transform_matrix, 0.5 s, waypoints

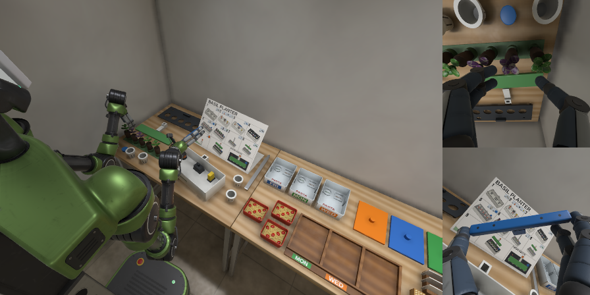R 610 -71 261, 99 -10 -1, -6 -71 70, 126, tips 0 -82 141, 12 84 140, -12 64 149. L 619 399 155, 13 -4 -99, 27 96 -1, 60, tips 0 39 145, 12 -38 146, -12 -38 146. Base. Camera -59 -532 976, 64 29 -71, 44 -90 2
right matrix: 0.078 -0.064 0.995 0.610 0.694 -0.713 -0.100 -0.071 0.716 0.698 -0.011 0.261; gripper: 0.126; thumb: 0.000 -0.082 0.141; index: 0.012 0.084 0.140; middle: -0.012 0.064 0.149
left matrix: -0.954 0.270 0.132 0.619 0.267 0.963 -0.042 0.399 -0.138 -0.005 -0.990 0.155; gripper: 0.060; thumb: 0.000 0.039 0.145; index: 0.012 -0.038 0.146; middle: -0.012 -0.038 0.146
base: 0.000 0.000 0.000

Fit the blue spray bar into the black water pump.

right matrix: 0.282 -0.134 0.950 0.603 0.360 -0.903 -0.235 -0.083 0.889 0.408 -0.206 0.194; gripper: 0.124; thumb: 0.000 -0.069 0.147; index: 0.012 0.059 0.150
